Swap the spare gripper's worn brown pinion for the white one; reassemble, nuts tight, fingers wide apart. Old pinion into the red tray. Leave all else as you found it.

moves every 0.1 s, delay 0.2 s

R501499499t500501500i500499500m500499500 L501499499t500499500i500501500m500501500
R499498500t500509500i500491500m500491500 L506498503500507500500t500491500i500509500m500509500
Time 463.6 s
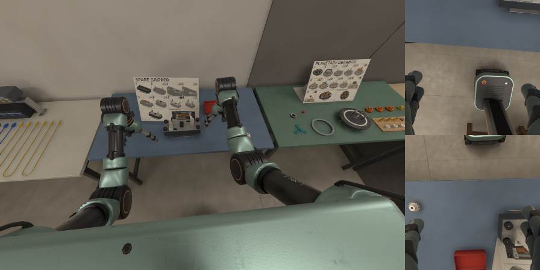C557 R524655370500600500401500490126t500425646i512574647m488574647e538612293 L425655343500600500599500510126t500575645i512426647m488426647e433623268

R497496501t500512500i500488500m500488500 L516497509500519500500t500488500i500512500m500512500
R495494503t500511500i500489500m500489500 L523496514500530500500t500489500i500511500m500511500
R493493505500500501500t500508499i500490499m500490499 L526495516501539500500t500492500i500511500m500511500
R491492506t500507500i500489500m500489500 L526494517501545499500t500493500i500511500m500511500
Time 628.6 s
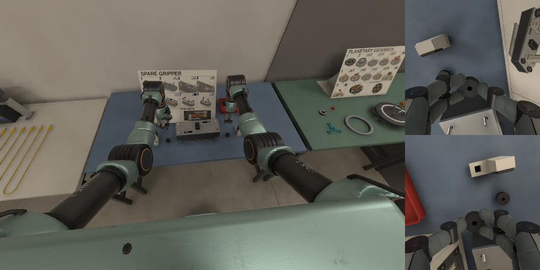C557 R535661384500600500494500400014t500484644i512516646m488515646e548603305 L453661375501600500526500597014t500515643i512483645m488483646e450602294

R469499496500495499500 L530499502
R478503496500496500500 L520502501500501500500
R489502497500497500500 L510502499501501500500
R497500498 L504500498
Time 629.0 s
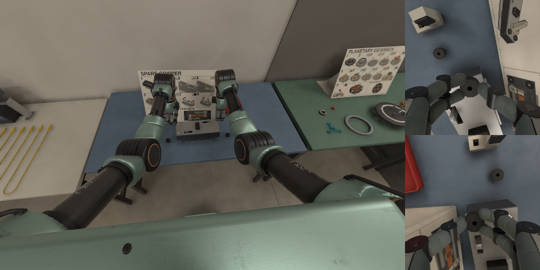C557 R522656383500600500502500400014t500484644i512516646m488516646e540601304 L465656376500600499529501596014t500515644i512483646m488483646e457598297

hold
hold
hold
L499499499
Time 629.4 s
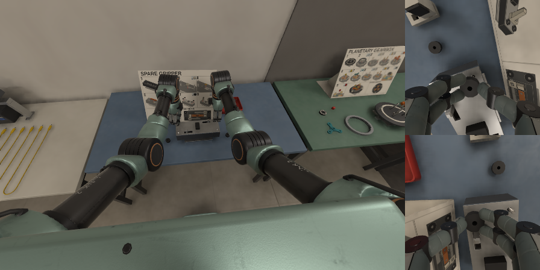C557 R520657382500600500505500400014t500484644i512516646m488515646e538601304 L468657376500600500530500595014t500515644i512484646m488483646e459597296

hold
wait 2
R500501499 L500501499
R500504499 L500504500
R500505499 L500505500
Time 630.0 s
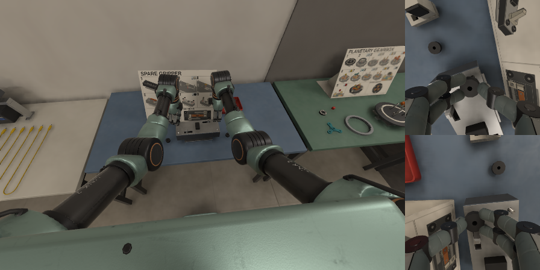C557 R520657382500600500504500400014t500484644i512516646m488515646e539601304 L468657376500600500530500595014t500515644i512484646m488483646e458597296

R500505499 L500505499
R501505499 L500505499
R501504499500501501500 L500504498
R501502499500504501500 L500502498500504500500
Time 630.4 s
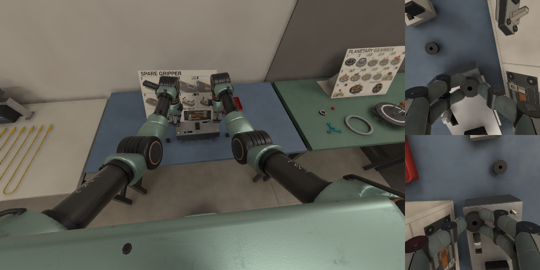C557 R520660382500600500504500400014t500484644i512516646m488516646e539601304 L468659377500600500530500595014t500515644i512483646m488483646e458596297

R501500499500511500500 L500500498500511500500
R501499499500529499500 L501500498500529500500
R502499499500547500500 L501500498500547500500
R502500498500555500500 L501500497500555500500
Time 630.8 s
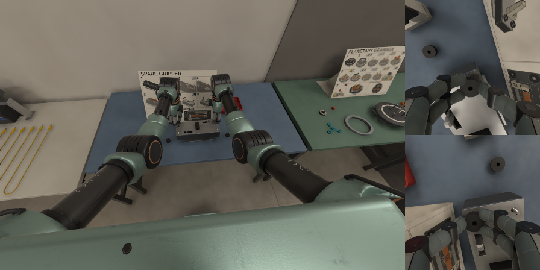C557 R520661383500600500491500400014t500484644i512516646m488515646e539601305 L468660377500600500542500591014t500516644i512484645m488484645e458596298

R502500498500557500500 L501500497501557500500
R502499498500557500500 L501500496500557499500
R502499498500556499500 L501500496500557499500
R501499498500557499500 L501500496500557499500
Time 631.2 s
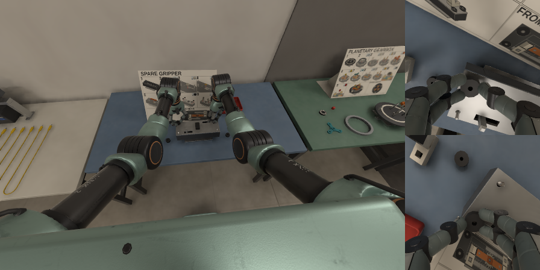C557 R520661382499600500421499438014t500484644i512516646m488515646e539601305 L468660377500600500595500532014t500515644i512484645m488484645e458596297

R501499497500557499500 L500500496500556500500
R501499497500557500500 L500500496500557500500
R500499497500557500500 L500500496500557499500
R500499497500558500500 L499500496500558499500
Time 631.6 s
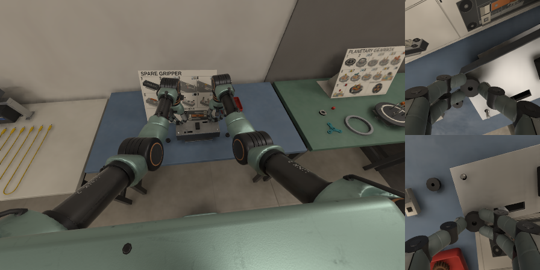C557 R520661382500600500402500518014t500484644i512516646m488515646e540601304 L468660376500600500587500450014t500515644i512484645m488484645e459597297

R500499498500558499500 L499500496500558500500
R499499498500558499500 L499500496500558500500
R499499498500558500500 L498500497499559500500
R499499498500556500500 L498500497499557500500
